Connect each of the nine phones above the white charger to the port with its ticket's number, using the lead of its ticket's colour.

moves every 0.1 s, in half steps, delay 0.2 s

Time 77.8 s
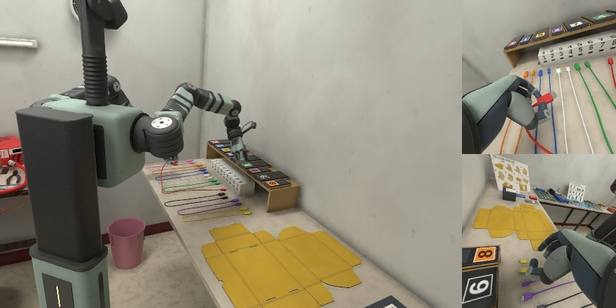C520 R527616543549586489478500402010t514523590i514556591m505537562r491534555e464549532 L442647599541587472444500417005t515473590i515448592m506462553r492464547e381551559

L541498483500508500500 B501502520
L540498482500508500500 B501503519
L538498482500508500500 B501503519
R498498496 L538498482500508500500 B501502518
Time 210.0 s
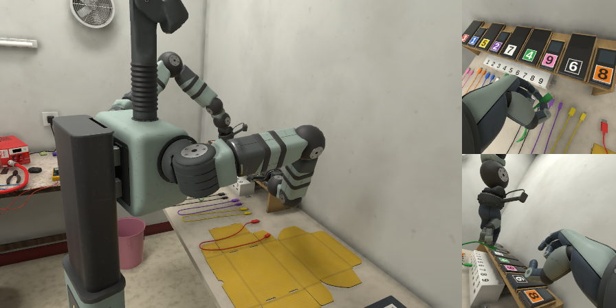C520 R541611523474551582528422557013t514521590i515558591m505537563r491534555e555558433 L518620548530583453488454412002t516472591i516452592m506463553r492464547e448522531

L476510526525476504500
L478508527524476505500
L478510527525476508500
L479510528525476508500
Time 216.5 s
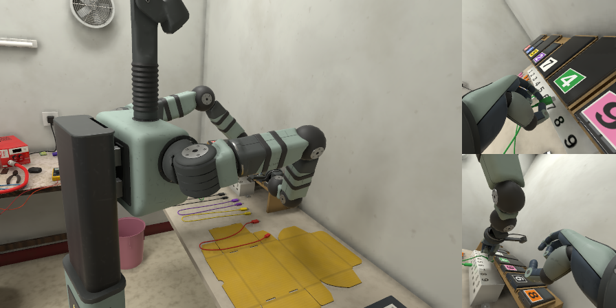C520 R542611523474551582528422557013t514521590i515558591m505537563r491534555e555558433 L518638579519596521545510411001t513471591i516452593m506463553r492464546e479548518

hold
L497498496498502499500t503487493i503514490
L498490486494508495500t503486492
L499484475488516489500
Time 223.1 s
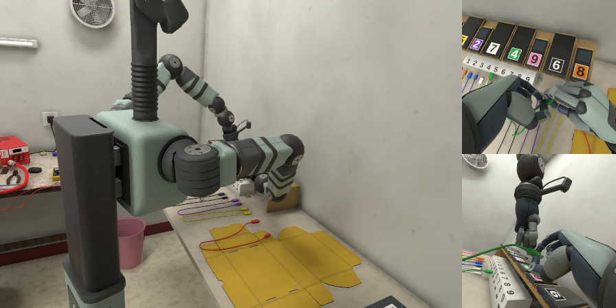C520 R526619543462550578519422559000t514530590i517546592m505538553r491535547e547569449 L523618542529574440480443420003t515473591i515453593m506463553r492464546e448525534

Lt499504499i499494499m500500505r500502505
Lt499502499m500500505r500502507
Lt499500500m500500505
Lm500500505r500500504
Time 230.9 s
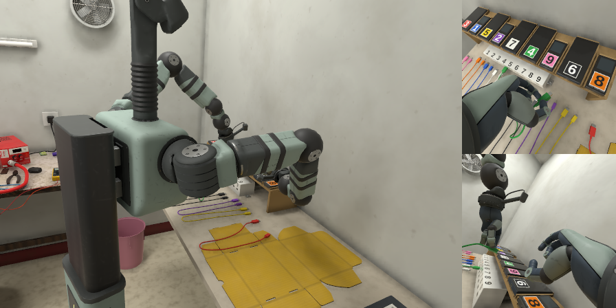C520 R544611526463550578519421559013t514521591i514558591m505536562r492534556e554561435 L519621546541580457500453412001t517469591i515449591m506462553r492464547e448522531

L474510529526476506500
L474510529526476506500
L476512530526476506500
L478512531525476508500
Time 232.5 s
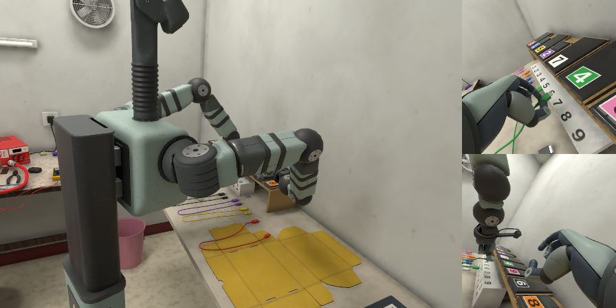C520 R545611527463550578519422559013t514521591i514558591m505536562r492534556e554561435 L513637576531592523548506413001t518469591i515449592m506462553r492464547e475543520

hold
hold
hold
hold
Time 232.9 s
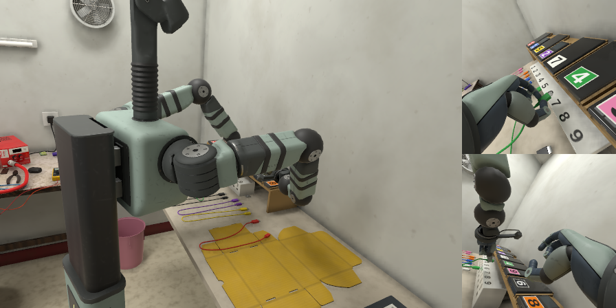C520 R545611526463550578519421559013t514521591i514558591m505536562r492534556e555561435 L514638577531592523548506413001t518469591i515449592m506462553r492464547e476543520

L496498500
Lt501475478
hold
hold
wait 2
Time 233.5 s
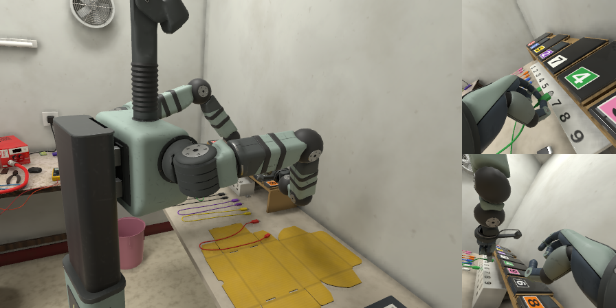C520 R545611526463550578519421559013t514521591i514558591m505536562r492534556e555561435 L514637577531592523548506413001t517469591i515449592m506462553r492464547e475543520

L504508502500504500500
L507518504499508502500
L513528506496514504500
L514534507496518504500
L510534507498514504500
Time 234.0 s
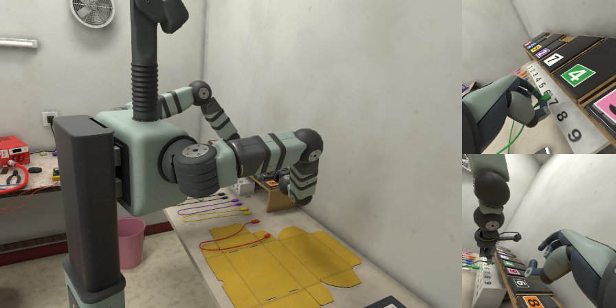C520 R545611526463550578519421559013t514521591i514558591m505536562r492534556e554561435 L515640577531593521544506411000t517469591i515449592m506462553r492464547e476545521

L506530505499508502500
L504522502
L499516497
hold
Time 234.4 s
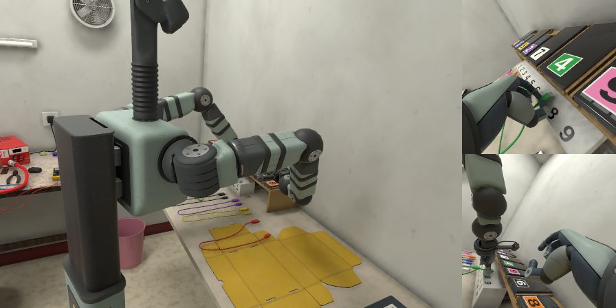C520 R545611526463550578519422559013t514521591i514558591m505536562r492534556e554561435 L518648579530594517536505407000t517469591i515449592m506462553r492464547e477551522

hold
L498500499
Lt499486490i503514492
Lt501500500i500501500
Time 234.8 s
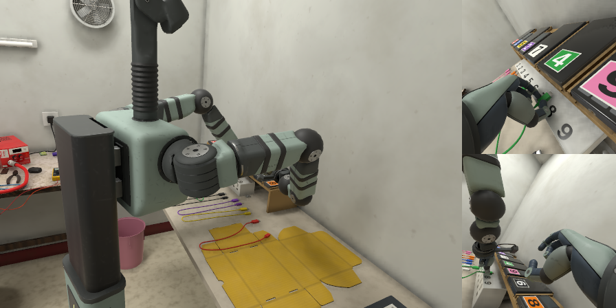C520 R545611526463550578519421559013t514521591i514558591m505536562r492534556e554561435 L518649579530594517536505407000t517468591i515449592m506462553r492464547e478552523

Lt500501500i500499500
Lt500501500
Lt500501500i500499500
Lt500502500i500499500
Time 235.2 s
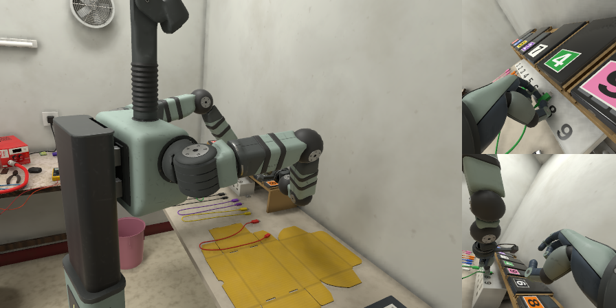C520 R545611526463550578519421559013t514521591i514558591m505536562r492534556e555561435 L518649579530594517536505407002t517470591i515448592m506462553r492464547e478552523

Lt500504500i499497500
Li499496500
Lt500502500i500498500
hold
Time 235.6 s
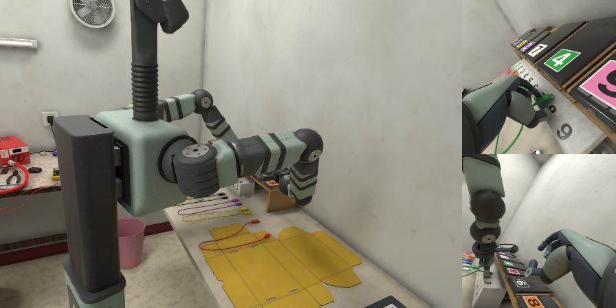C520 R545611526463550578519422559013t514521591i514558591m505536562r492534556e555561435 L518649579530594517536505407006t517472591i514446592m506462553r492464547e478552523

L498498499500496496500
L498500499503490486500
L496500498505486478500
L496500498504484475500
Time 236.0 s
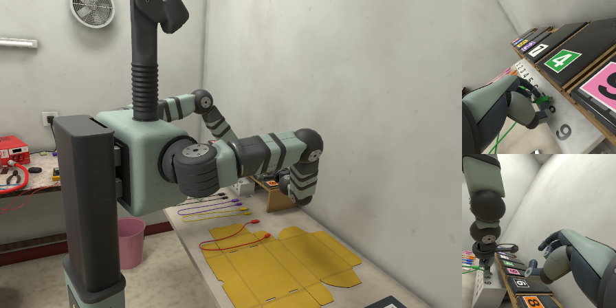C520 R545611526463550578519421559013t514521591i514558591m505536562r492534556e554561435 L518649579532593518538504408008t517474591i515444592m506462553r492464547e478553523

L496500498503486481500
hold
L498500499
L498502499
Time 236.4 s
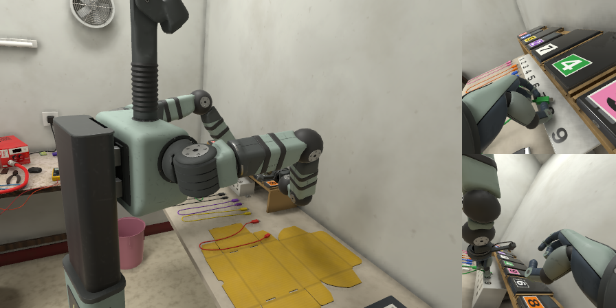C520 R544611526463550578519421559013t514521591i514558591m505536562r492534556e555561435 L518649579544587524548500412008t517474591i515444592m506462553r492464547e477553524

L498502499
hold
L498502499
hold
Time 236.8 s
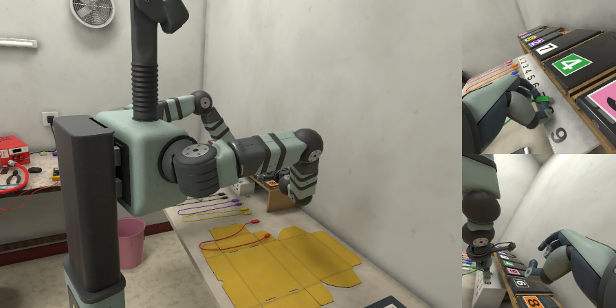C520 R545611526463550578519421559013t514521591i514558591m505536562r492534556e554561435 L518650579544587524548500412008t517474591i515444592m506462553r492464547e477554524

L498504499
hold
L498498499
Lt498500499i500502500m500501510r500502508
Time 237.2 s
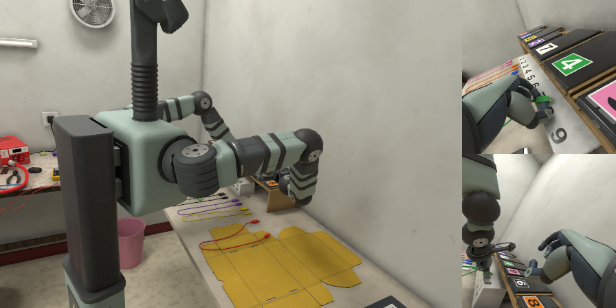C520 R544611526463550578519421559013t514521591i514558591m505536562r492534556e555561435 L518650579544587524548500412007t517474591i515445591m506462553r492464547e477554524

Lt498498498i500503499m500501509
Lt498494497i500505498m500501505r500501505
Lt500491496i501507497m500500498r500499498
Lr500500498
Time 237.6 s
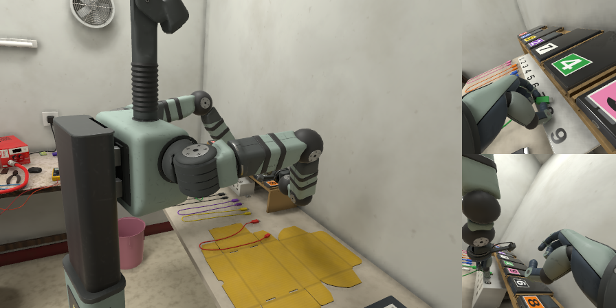C520 R545611526463550578519422559013t514521591i514558591m505536562r492534556e555561435 L519650579543587524548500412005t515473590i515446591m506463561r492466554e477554524

Lt500493497i501506497m500500497r500500498
Lt501491496i502509496m500500497r500500498
Lt501490495i502510495
Lt501489495m500500497r500500498
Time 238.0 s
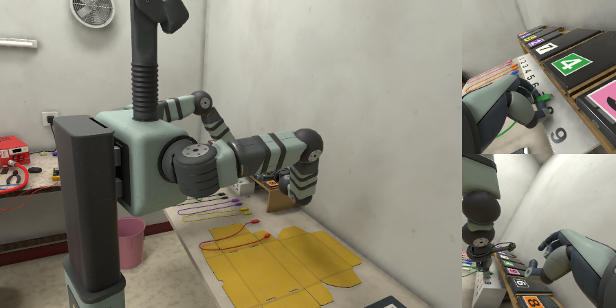C520 R545611526463550578519422559013t514521591i514558591m505536562r492534556e554561435 L518650579544587524548500412001t515469589i515448590m506463557r492466552e477554524

L498500499t501489494i502511494r500500498
Li502511495
Lm500499498r500499498
hold
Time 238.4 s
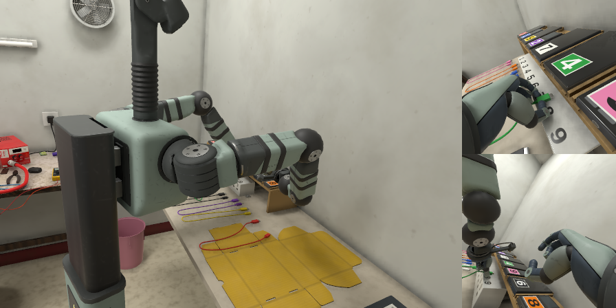C520 R545611526463550578519421559013t514521591i514558591m505536562r492534556e555561435 L519650579544587524548500412001t515469590i516448591m506463554r492466549e477554524

hold
hold
Lt501489494r499499499
hold
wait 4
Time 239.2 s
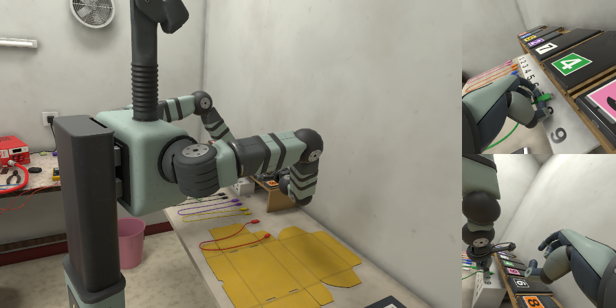C520 R545611526463550578519421559013t514521591i514558591m505536562r492534556e555561435 L519650579544587524548500412001t515469590i517448591m506462552r491464547e477554524

L496498498t500494497i500506497
Lt500499500i500501500
L496498498501508498500t500501500i500499500
L496500498501514498500t499500500i499502500m499501510r501502509
L496502500500510500500t500494497i500507497m499501508r501502507
L496504498t501489495i501511495m500500504r500501503
Lt501488494i502511494m500500497r500500498
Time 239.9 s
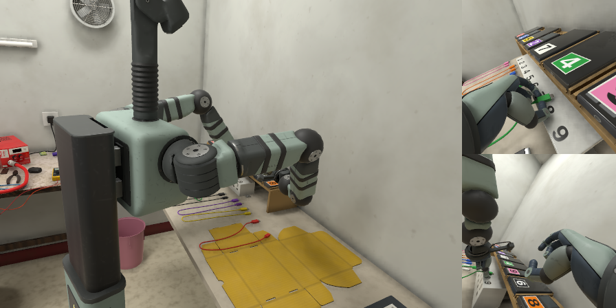C520 R545611526463550578519421559013t514521591i514558591m505536562r492534556e555561435 L518650579545586522543500410002t515470590i516447592m506463554r491465548e476553525

Li502512494m500500497
Lm500500497r500500498
L498504499m500500497r500500498
hold
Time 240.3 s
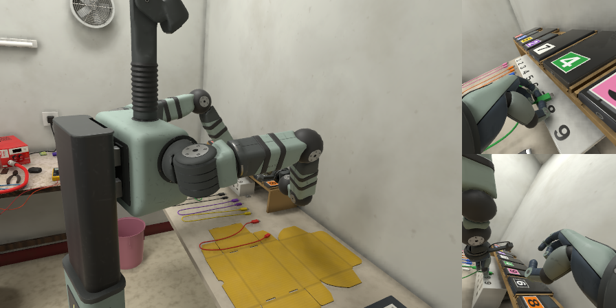C520 R545611526463550578519421559013t514521591i514558591m505536562r492534556e555561435 L518650579545587521542501409000t516469590i517449591m505463557r492466551e476553525

Lm500500498r500499498
hold
hold
Lm500499499r500499499
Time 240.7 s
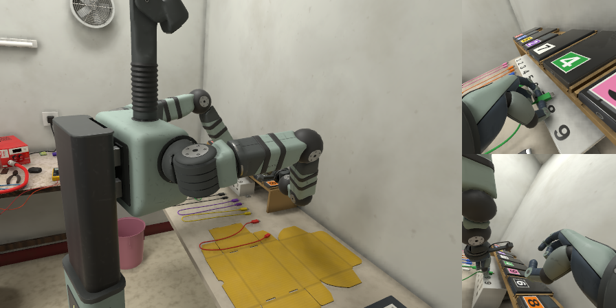C520 R544611526463550578519421559013t514521591i514558591m505536562r492534556e555561435 L518650579545587521542500409000t516469590i518449592m505463554r492466549e476553525

hold
hold
hold
hold
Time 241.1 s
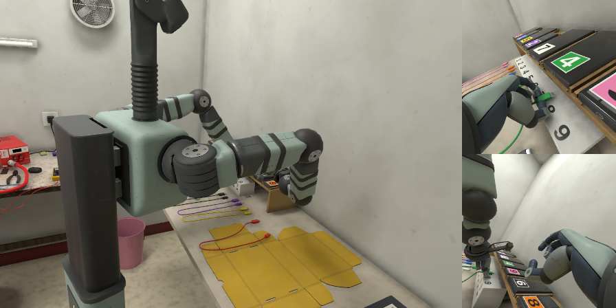C520 R544611526463550578519421559013t514521591i514558591m505536562r492534556e555561435 L518650579545587521542500409001t516469590i518449592m505463553r492464548e476553525

hold
hold
hold
hold
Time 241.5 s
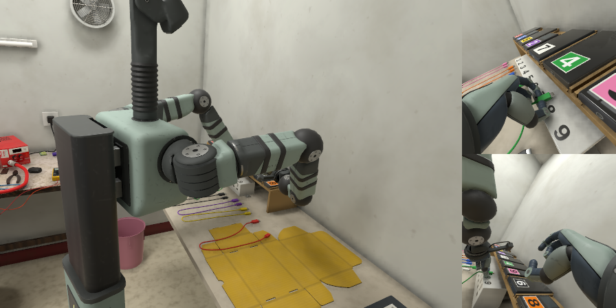C520 R544611526463550578519421559013t514521591i514558591m505536562r492534556e555561435 L518650579545587521542500409001t516469590i518449592m505462553r492464547e476553525

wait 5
L495488497498496504500t503482489i501517488
L492472494498492508500t504477483i502522482
L494456495497484514500t504476482
L496450496495478518500t504475481i505523482
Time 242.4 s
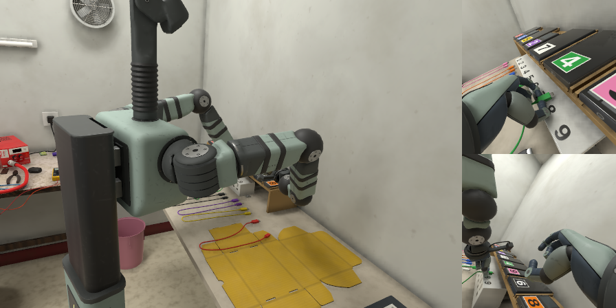C520 R545611526463550578519421559013t514521591i514558591m505536562r492534556e555561435 L518650579545587521542500409001t516469590i518449592m505462553r492464547e476552525

L499456497495482515500
L503468499497490510500
L502484501
hold
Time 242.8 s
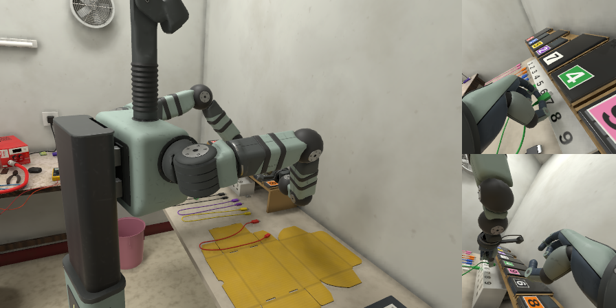C520 R545611526463550578519421559013t514521591i514558591m505536562r492534556e554561435 L517640578531592523554503416001t516469591i515449592m505462553r492464547e477548521

hold
hold
L498498499501508498500
L498498499503516495500
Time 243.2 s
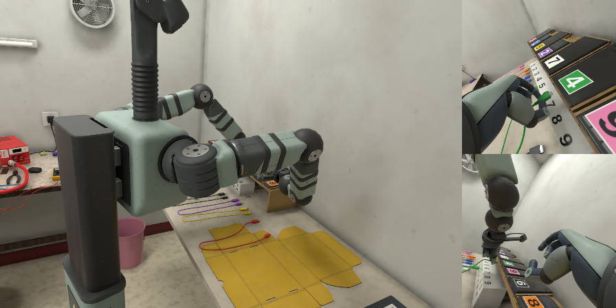C520 R545611526463550578519422559013t514521591i514558591m505536562r492534556e554561435 L517638578529593523555504417001t516469591i515449592m505462553r492464547e477547520

L498496499504520493500
L500496500504522493500
L500498500504522496500
L500498500503520495500
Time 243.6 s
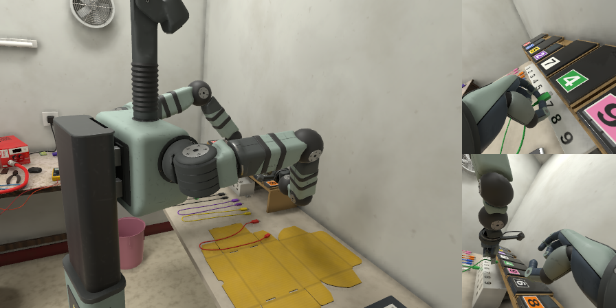C520 R545611526463550578519421559013t514521591i514558591m505536562r492534556e555561435 L518638578535591521545504411001t516469591i515449592m505462553r492464547e476545521

L497498501502512496500
hold
L498498499
hold
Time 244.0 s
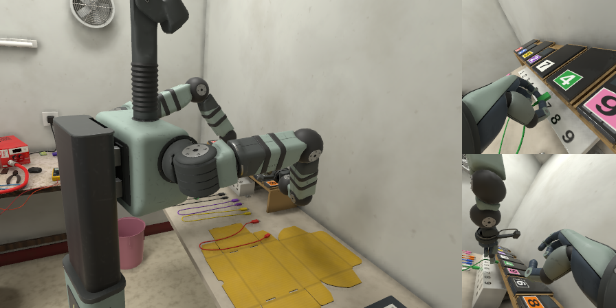C520 R544611526463550578519421559013t514521591i514558591m505536562r492534556e555561435 L518638578540590519534505406001t516469591i515449592m505462553r492464547e473542523

hold
L502498501498498504500
L504498502496494507500
L505500503496494507500
L505500503496494507500
L505498503497496505500
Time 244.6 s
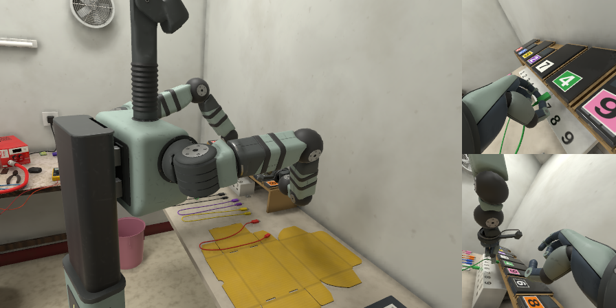C520 R544611526463550578519422559013t514521591i514558591m505536562r492534556e554561435 L519638578537591518536504407001t516469591i515449592m505462553r492464547e474543523

L505498503
L504500502500498500500
L505500503
L504500502501498498500
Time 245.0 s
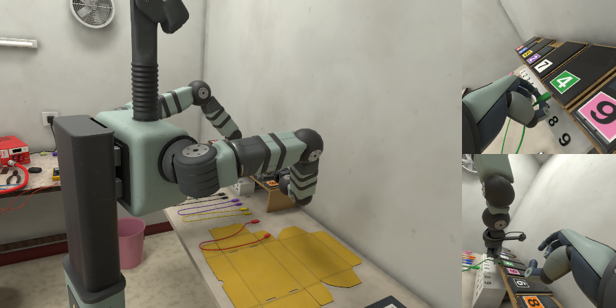C520 R544611526463550578519421559013t514521591i514558591m505536562r492534556e555561435 L520638579533593518538504408001t516469591i515449592m505462553r492464547e475545522

hold
hold
hold
L504498502500504500500
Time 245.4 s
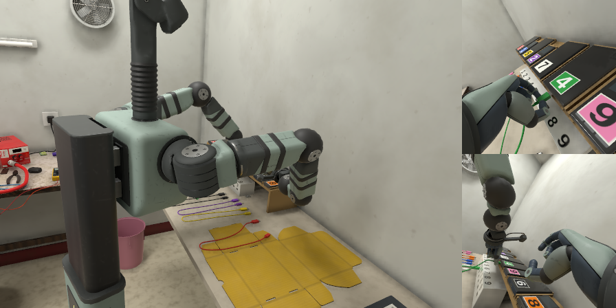C520 R544611526463550578519421559013t514521591i514558591m505536562r492534556e554561435 L520638579533593518540504408000t516469591i515449591m505462553r492464547e476546522

L503498504500508500500
L505496503
L505498503501500498500t503475480
hold
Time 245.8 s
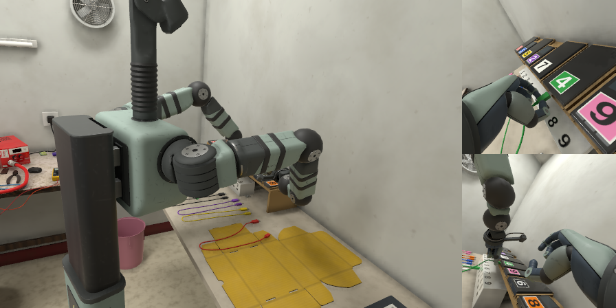C520 R544611526463550578519421559013t514521591i514558591m505536562r492534556e554561435 L520638579533593517537504407000t516469591i515449591m505462553r492464547e475545522

hold
hold
hold
hold
hold
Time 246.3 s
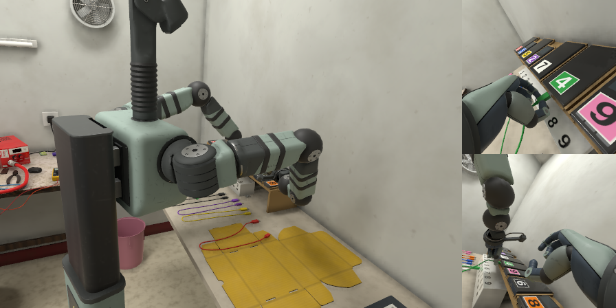C520 R544611526463550578519421559013t514521591i514558591m505536562r492534556e554561435 L521638580533593518538504407000t516469591i515449591m505462553r492464547e475546522

L506496501504504502500
L506496501505506503500
L506498501512496508500
L506498496516484513500
L506498496521486506500
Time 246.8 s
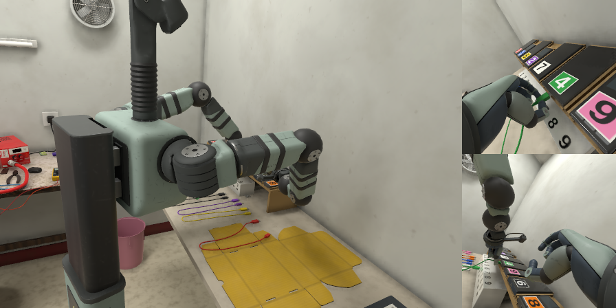C520 R544611526463550578519421559013t514521591i514558591m505536562r492534556e554561435 L521638580532593519536506407000t515468591i515449591m505462553r492464547e476546521

L505502498524494496500
L503502504510508489500e495508513
L499500506494520486500
L498498508481524488500
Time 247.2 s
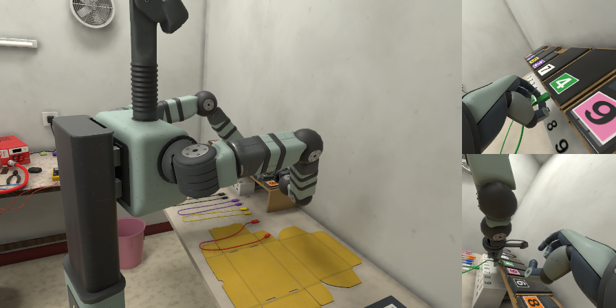C520 R544611526463550578519421559013t514521591i514558591m505536562r492534556e555561435 L521639579527590535542522412000t515468591i515449592m505462553r492464547e482553515

L501496507472522493500
L503492504468516497500
L504490502466508501500
L504492500473496504500
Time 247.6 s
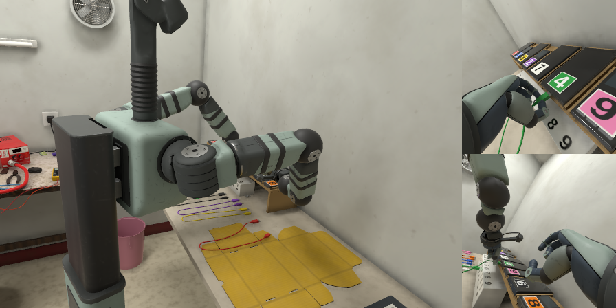C520 R544611526463550578519421559013t514521591i514558591m505536562r492534556e554561435 L521639580537592515529504404000t515468591i515449592m505462553r492464547e474545524

L506494496487486504500
L504498496507484504500t503476479
L504500496524488501500
L504500497524498501500
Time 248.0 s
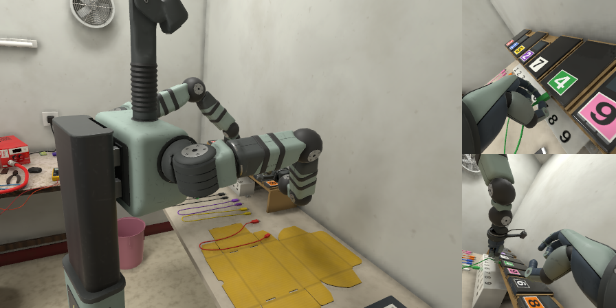C520 R544611527463550578519422559013t514521591i514558591m505536562r492534556e554561435 L521638580534594504534491406000t514468591i515449592m505462553r492464547e470543527

L503500499518506500500
hold
hold
hold
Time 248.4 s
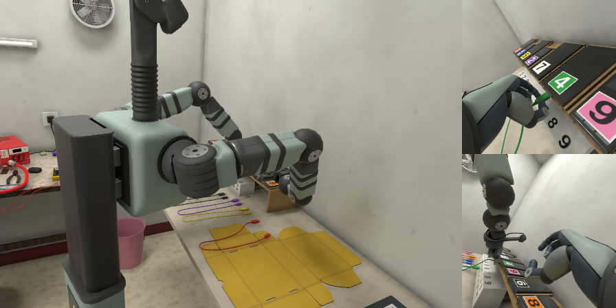C520 R544611526463550578519421559013t514521591i514558591m505536562r492534556e554561435 L521638580533593518535506407000t514468591i515449592m505462553r492464547e475546523

hold
L503498499503500499500
L504498500505498503500
L505498498511490510500
L508498497516480513500
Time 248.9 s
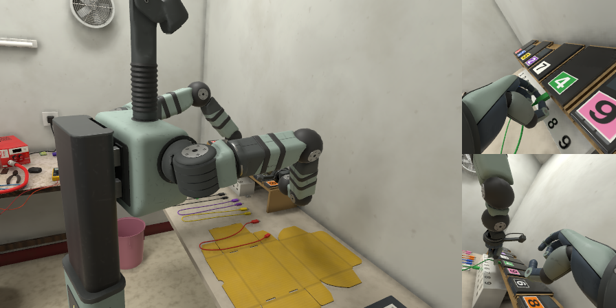C520 R544611526463550578519421559013t514521591i514558591m505536562r492534556e554561435 L521638580532593519535507407000t514468591i515449592m505462553r492464547e475546522

L510500498522482505500
L509502500524492496500e522546482
L504500504512506490500e495510515
L501500507494518486500
